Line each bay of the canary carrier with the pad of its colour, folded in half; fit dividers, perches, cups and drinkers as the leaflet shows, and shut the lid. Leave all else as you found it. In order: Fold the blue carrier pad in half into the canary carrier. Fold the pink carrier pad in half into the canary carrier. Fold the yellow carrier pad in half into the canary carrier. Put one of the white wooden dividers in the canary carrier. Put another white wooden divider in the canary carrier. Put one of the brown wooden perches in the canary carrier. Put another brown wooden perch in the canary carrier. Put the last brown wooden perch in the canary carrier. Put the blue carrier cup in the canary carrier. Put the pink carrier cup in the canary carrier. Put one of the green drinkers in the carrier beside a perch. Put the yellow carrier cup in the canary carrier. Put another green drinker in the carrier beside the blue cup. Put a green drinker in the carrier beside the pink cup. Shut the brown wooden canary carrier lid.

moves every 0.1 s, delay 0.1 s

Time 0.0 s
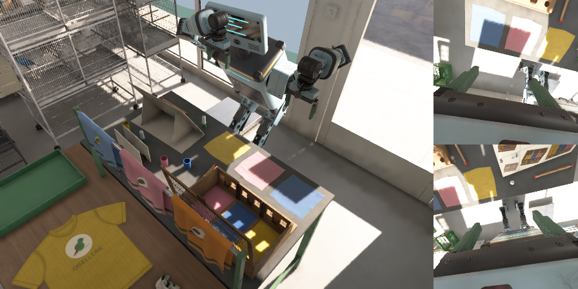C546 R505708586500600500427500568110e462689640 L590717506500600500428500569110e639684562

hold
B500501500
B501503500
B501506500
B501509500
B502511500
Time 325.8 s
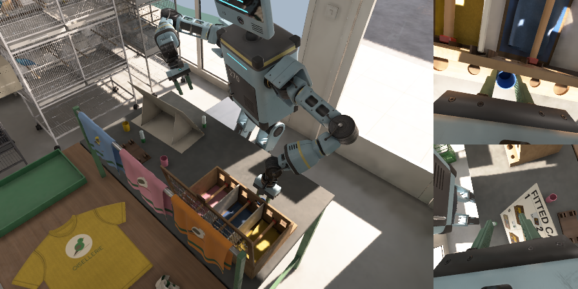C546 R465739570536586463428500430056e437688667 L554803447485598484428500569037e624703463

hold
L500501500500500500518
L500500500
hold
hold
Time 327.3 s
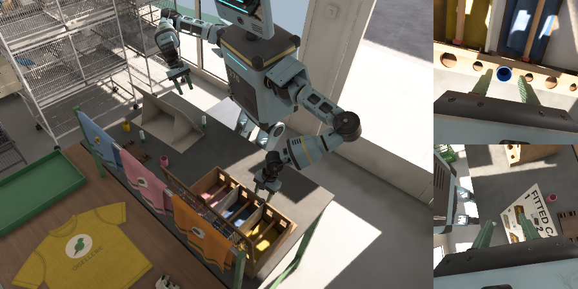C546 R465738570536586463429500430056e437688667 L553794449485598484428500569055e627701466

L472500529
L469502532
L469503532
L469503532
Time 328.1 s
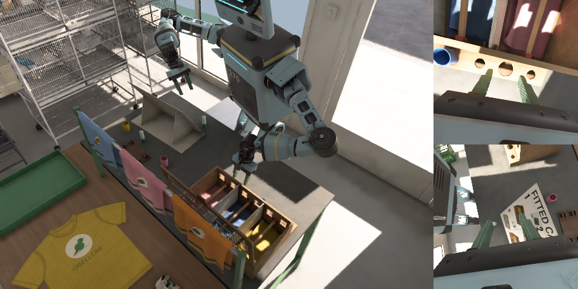C546 R465739570536586463428500430056e437688667 L529794475485598485428500569055e604714456

L468499531500504500500e455513495
L468498530500504500500
L468498531500505500503
L468498531500505500500
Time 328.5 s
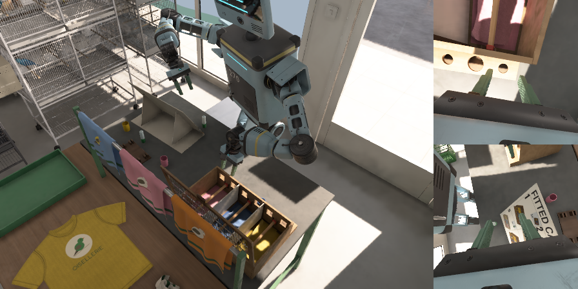C546 R465739570536586463428500430056e437688667 L514794488484598486432500574055e585721453

L468499530500504500500
L465499525500506500500e456507508
L462498520500507500500
L460497514500508500500
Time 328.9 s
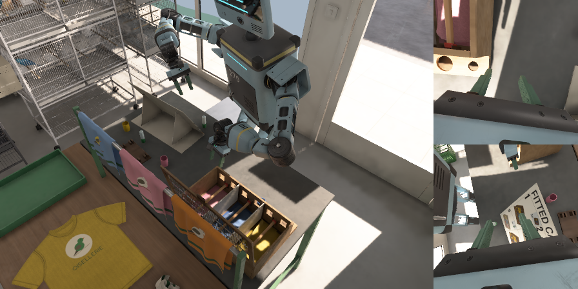C546 R465739570536586463428500430056e437688667 L500793501483598487439500579058e564726456

L458497510500509500500
L456497508500509501500
L456497508501509501500
L456497508500510500500
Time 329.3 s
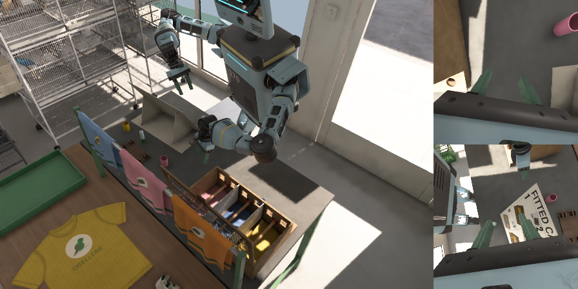C546 R465739570536586463428500430056e437688667 L481792506482598489449500586058e549727462

L456498508500510500500e467495517
L457498509500509500500
L456497508500509501500
L457497508500509501500
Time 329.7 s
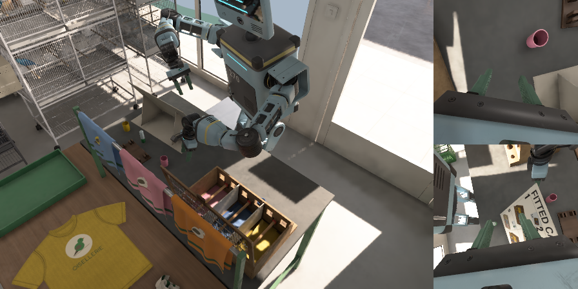C546 R465739570536586463428500430056e437688667 L462791509481598492462500593058e534726469

L457497508500509500503
L458499508500509500500
L461505508500509501500
L472520505500506501500
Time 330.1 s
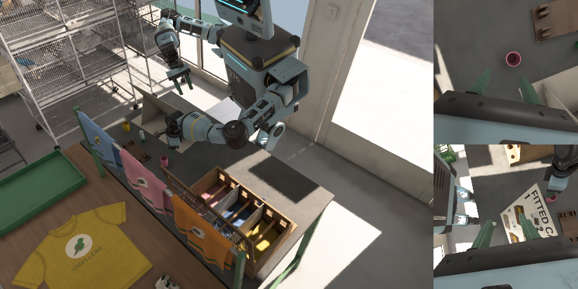C546 R465739570536586463428500430056e437688667 L445790512480598495474500596061e521725480

L486534501e491514520
L495534499e496513513
L498524499
L500513500
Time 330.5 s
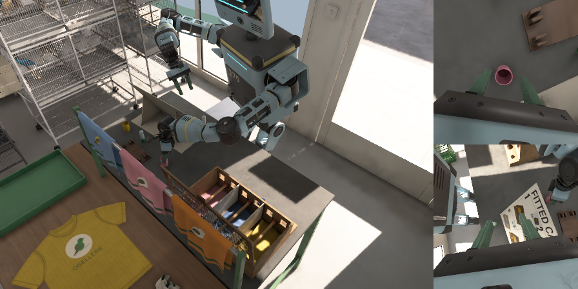C546 R465739570536586463428500430056e437688667 L434800514479598496481500598061e516730489

hold
hold
hold
hold
hold
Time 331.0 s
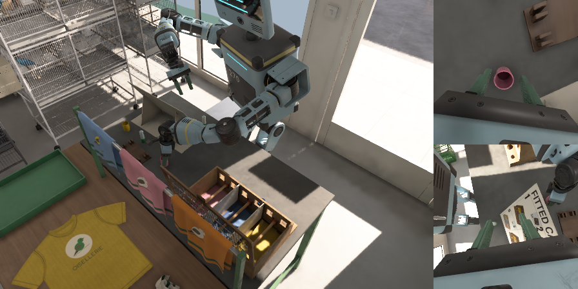C546 R465739570536586463428500430056e437688667 L434805514479598496481500598061e516731490

L501501499500500500496
L502501497
L502501498500500500496
hold
L500500500500500500496
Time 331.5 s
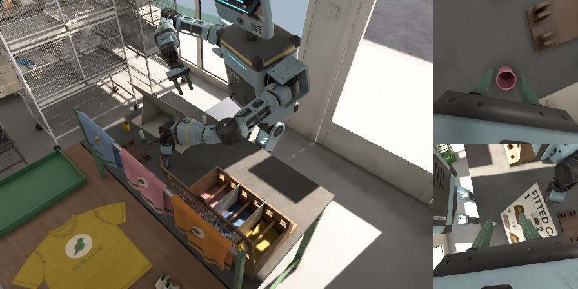C546 R465739570536586463428500430056e437688667 L435805513479598496480500598053e516731490

hold
L500499500500500500496
hold
L500500500500500500496
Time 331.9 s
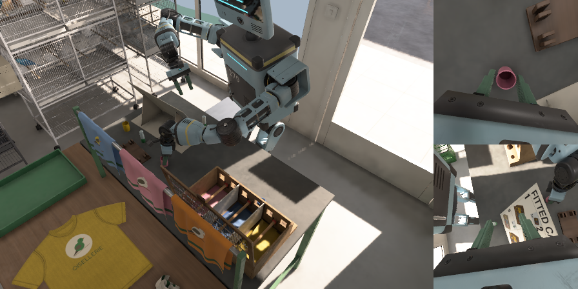C546 R465739570536586463428500430056e437688667 L435805513479598496480500598045e516731489

hold
L500500500500500500496
hold
L500500500500500500496
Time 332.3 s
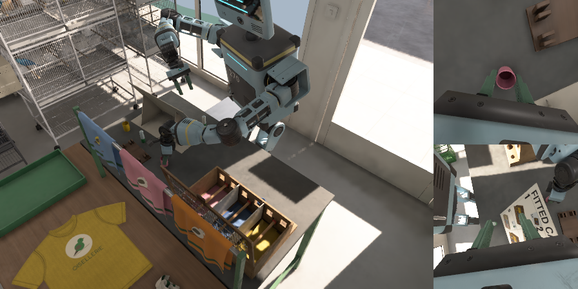C546 R465739570536586463428500430056e437688667 L435805513479598496480500598038e516731489

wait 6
L500500501
hold
hold
hold
L502491499
L505481497
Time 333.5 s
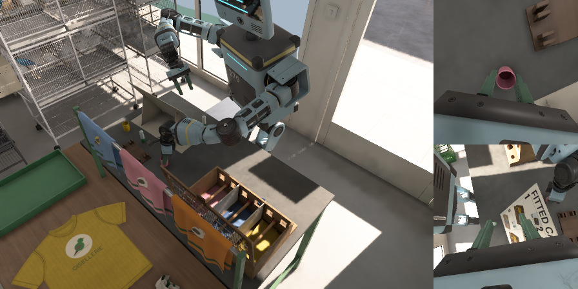C546 R465739570536586463428500430056e437688667 L435805514479598496480500598037e516731490

L512475494500498501500
L521476494500495500500
L531484494500493500500
L538494495500492500500
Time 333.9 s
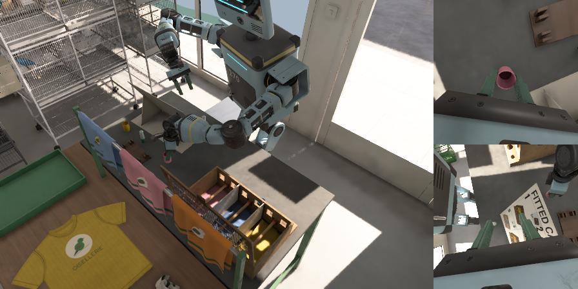C546 R465739570536586463428500430056e437688667 L440795512478597495477500597037e521727482

L542499495500491499500e526498475
L541499495500491499500e525497478
L540498495500491500500e526499480
L540499496501491500500e527500482
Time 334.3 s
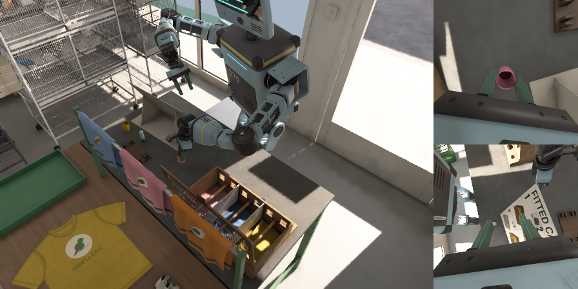C546 R465739570536586463428500430056e437688667 L460793509479597492463500593037e532726471

L541499495500491499500
L541498495500491499500
L541498495500491499500
L541499495500491500500
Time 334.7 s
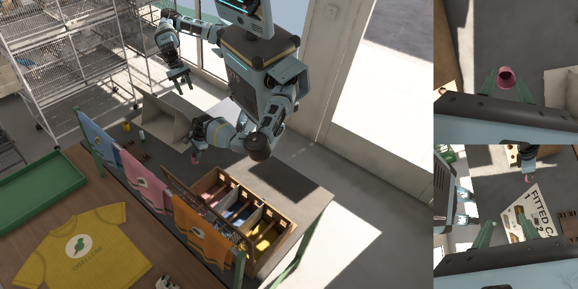C546 R465739570536586463428500430056e437688667 L476792507480597489452500588037e544727464

L541499495500492500500
L541498494500492499500
L538499488500492499500
L534500480500494500500e536491489
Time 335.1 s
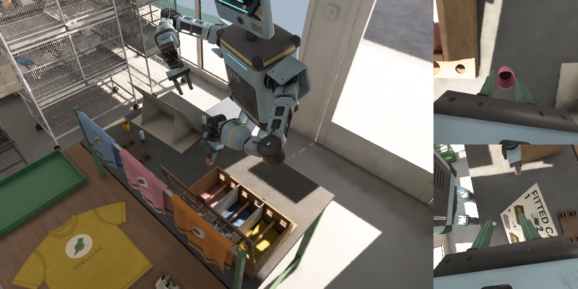C546 R465739570536586463428500430056e437688667 L496791505482598487440500580037e558727458

L532501474500495500500e540488489
L529501471500496500500e542488492
L528501470500496499500e542488495
L528501470500496499500e542487497
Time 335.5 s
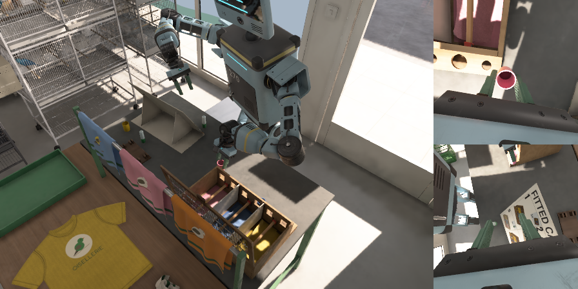C546 R465739570536586463428500430056e437688667 L508792495483597486434500576037e576723454

L529502470500496500500e542486499
L528502470500496500500
L527502470500496500500
L525505471500497500500
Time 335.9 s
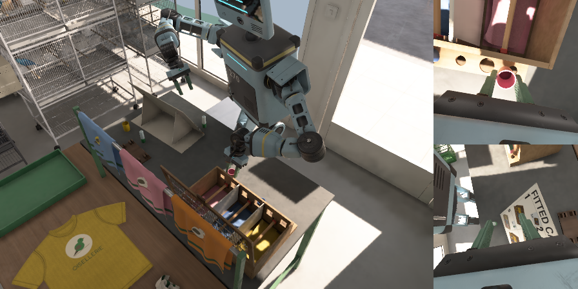C546 R465739570536586463428500430056e437688667 L522792480484598485429500571037e594717454

L517510478500498500500
L508512486
L502508493
hold
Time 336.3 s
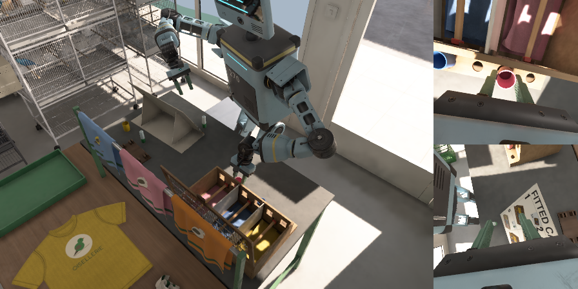C546 R465739570536586463428500430056e437688667 L529796471485598484428500569037e604714456

hold
hold
L501500500
hold
L500502500
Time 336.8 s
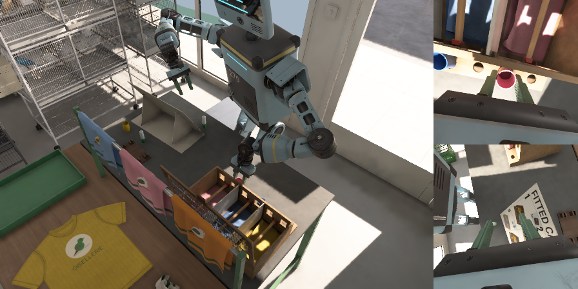C546 R465739570536586463428500430056e437688667 L529797471485598484428500569037e604714456

L500503500
L500504500
L500504500
L500505500
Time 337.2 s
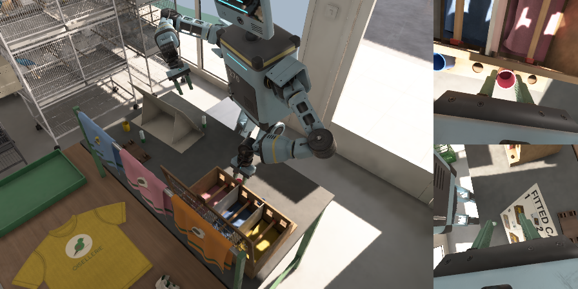C546 R465739570536586463428500430056e437688667 L529798471485598484428500569037e604714456

L500505500
L500503500
hold
hold
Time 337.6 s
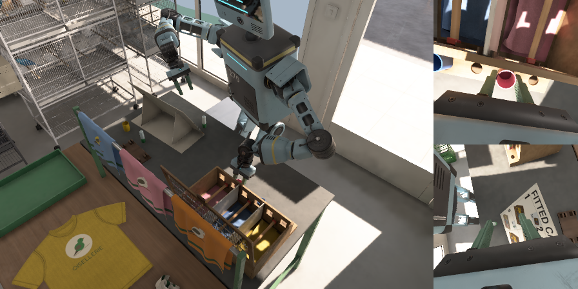C546 R465739570536586463428500430056e437688667 L529800471485598484428500569037e603715456

L500502500
L500503500
L500504500
L500504500
L500504500
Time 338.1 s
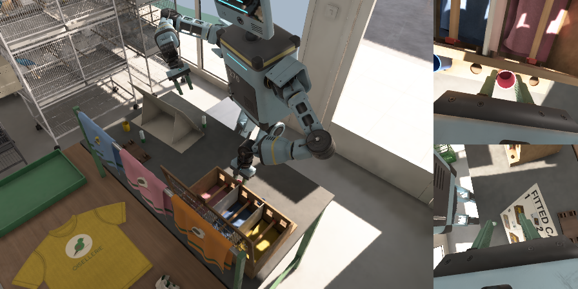C546 R465739570536586463428500430056e437688667 L529801471485598484428500569037e603715456

L500504500
L500504500
L500503500
L500502500
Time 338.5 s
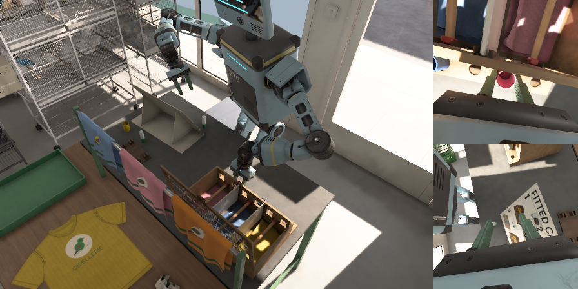C546 R465739570536586463428500430056e437688667 L529803471485598485428500569037e603716456

hold
hold
L500501500500500500518
L500500500
hold
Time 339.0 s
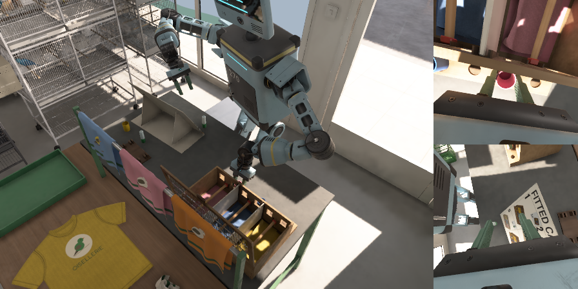C546 R465739570536586463428500430056e437688667 L529803471485598484428500569041e602716455

hold
hold
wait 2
R503507502501498501500 L500494500
R506515505502496502497 L500488500
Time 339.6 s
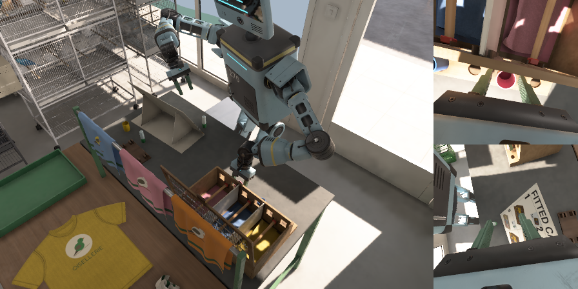C546 R465739570536586463428500430056e437688667 L529803471485598484428500569055e602716455

R510523508502493504500 L500483500
R512527510503492505500 L500479500
R513529511503492505500 L501477500502501498500
R512530511503491505500e498505492 L500476500503501497500
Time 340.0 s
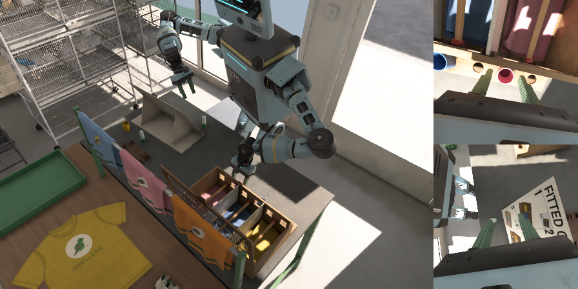C546 R469748573535589470435499424053e436691666 L529796471485598484428500569055e605713456

R512530510504491505500e496504492 L499470500505501496500
R512529510504492505500e496506490 L497463498505503495500
R512530510503492505500e497508488 L490462494504508496500
R512529510503491505497 L483465490502513498500
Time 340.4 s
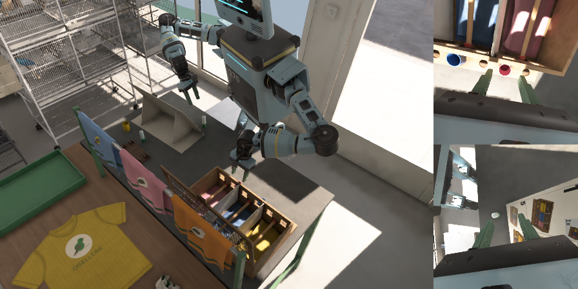C546 R475761578531593479446499416053e434694662 L528782471490599491430500571055e606710456

R512530511504491505500 L478468488501516499500
R512530511504492504500 L477471487500517499503
R511529509503493504500 L477471487500517500500
R510531507502494503500 L476472489500517500500e482493495
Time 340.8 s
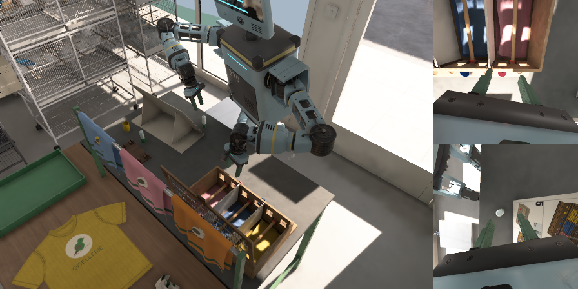C546 R480774583527595487458500409050e433698656 L520768466491599494448500585058e600708454

R508531504501497502500e498515488 L477478493500516501500
R506532502e499516489 L476483498500516502500
R505532501 L476485500500517502500
R505531501500500500500 L477488501499517502500
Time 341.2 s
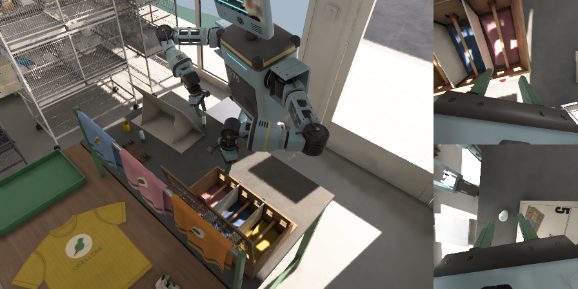C546 R484788585524597490463500407050e432705651 L509757462488599497471499596058e592705452

R503524501 L476486501499517503500
R502517501 L477486501500516503500
R502508500 L477486501500516502500
L476486501500517502500
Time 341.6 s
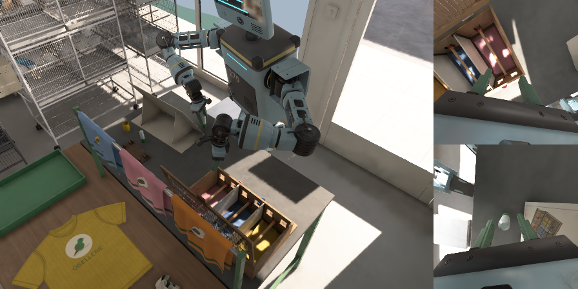C546 R485799585524597490463500407050e433713649 L499751463484599500496499600058e584704451

L476486501500517502500
R499500500 L477486502500517502503
L477486502500517503500
R500500500 L478486501500516503500
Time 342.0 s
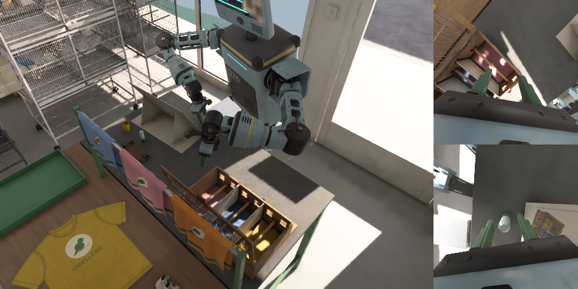C546 R485800585524597490463500407050e433713648 L488745463482598505522499597060e574703452

L483489500500513502500
L488493500500508501500
L494497501500504500500
L498499500
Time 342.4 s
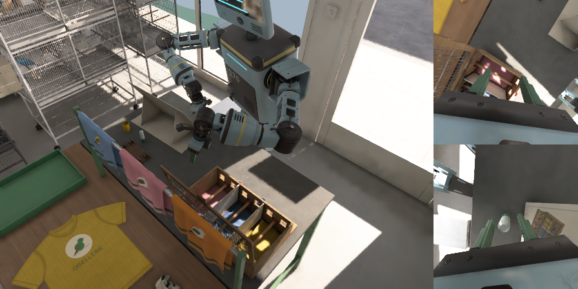C546 R485800585524597490463500407050e433713648 L481740463481598509541500591061e567702453

L500500500
hold
R500500500500500500496
R501500501
R502500502500500500496
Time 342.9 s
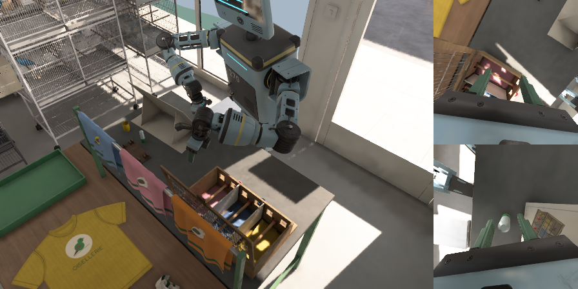C546 R485800585524597490463500407050e433713648 L480740464481598509542500591061e566702453

R501500502500500500496
hold
R500500500500500500496
hold
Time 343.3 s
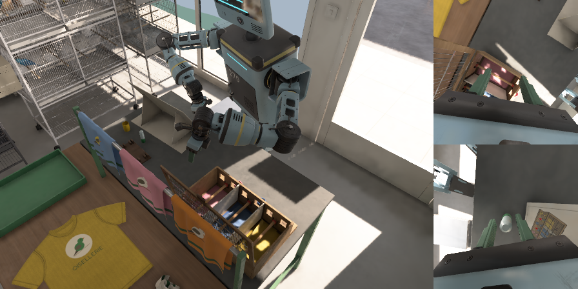C546 R486800586524597490463500407042e433714649 L480740464481598509542500591061e566702453

R500500500500500500496
hold
R500500500500500500496
hold
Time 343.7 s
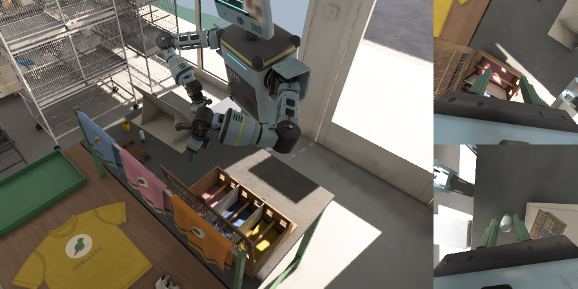C546 R486800586524597490463500407034e433714649 L480740464481598509542500591061e566702453

R500500500500500500496
hold
R500500500500500500496
hold
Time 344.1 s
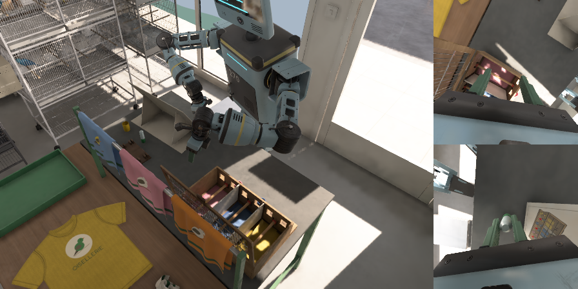C546 R486800586524597490463500407026e433714649 L480740464481598509542500591061e566702453

R500500500500500500496
hold
R500500500500500500496
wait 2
R497491502
R493481504
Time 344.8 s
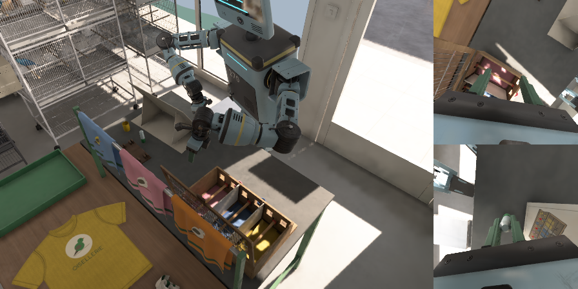C546 R486799586524597490463500407021e433714649 L480740464481598509542500591061e566702453

R487473508500503500500
R480471513500507500500
R475472516500511500500e507478539
R471475518500513500500e511480541
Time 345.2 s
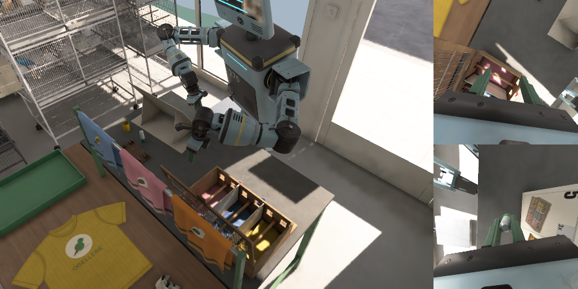C546 R479787590523597488456500410021e433706658 L480740464481598509542500591061e566702453

R470477519501514500500
R470477519501514500500
R470477518500514500500
R470477518500514500500
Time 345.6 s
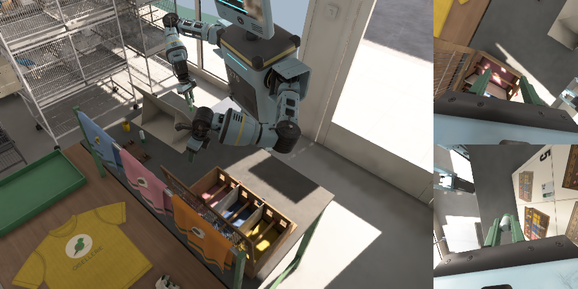C546 R467778597521597485440500420021e439699677 L480740464481598509542500591061e566702453

R470477519500514500500
R471477518500515500500
R474477513500516500500
R478476507500516500500
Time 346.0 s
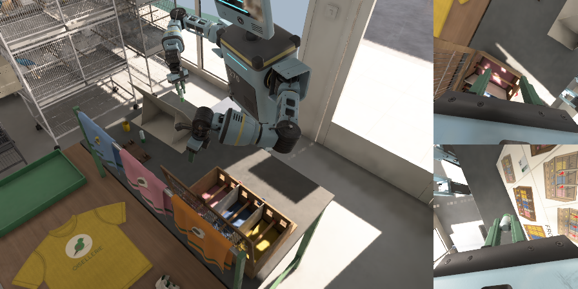C546 R453766606516596479422500438021e448698692 L480740464481598509542500591061e566702453

R484477502501516500500
R488477497501517500500
R490478495500517500500
R490478495500517500500e500491499
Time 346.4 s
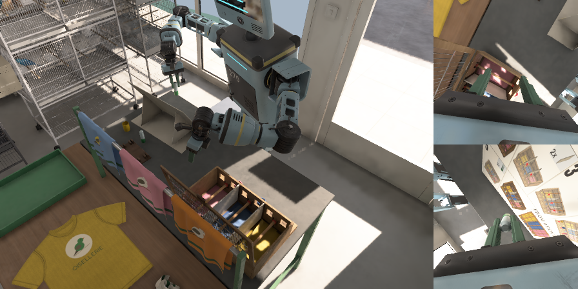C546 R446756606510597477409500459021e451696696 L480740464481598509542500591061e566702453

R490478496500517500500e500490498
R490478496500516500500e500491499
R490478495499516500500
R490478495500517499500
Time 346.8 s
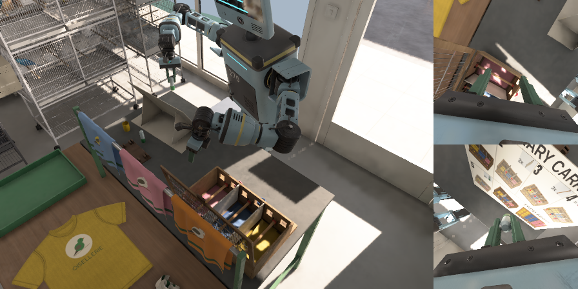C546 R441746604504597475401500484021e451692695 L480740464481598509542500591061e566702453

R489477496500517499500
R489478496500517500500
R490478496500517500500
R491478496500516500500
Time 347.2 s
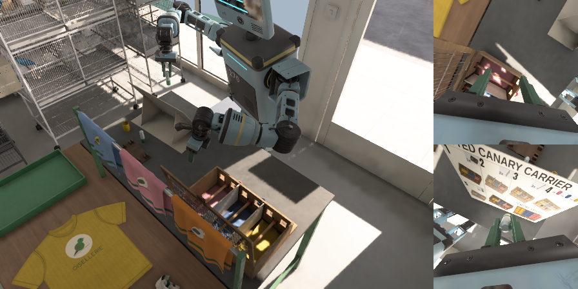C546 R436736602497597474401500511021e450689693 L480740464481598509542500591061e566702453

R490477496500516500500
R490478496500516500500
R492483497500513500500e499489495
R495489498500509500500e500490496
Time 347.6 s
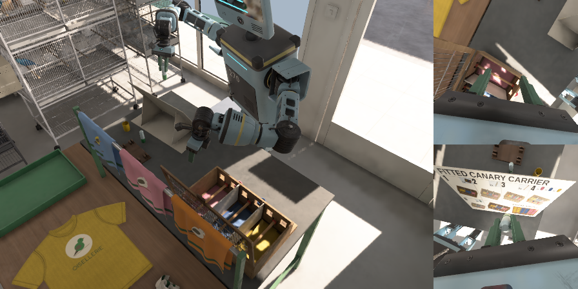C546 R432727601491597476406500534021e449684690 L480740464481598509542500591061e566702453

R497494499
R499498500500501500500
hold
hold
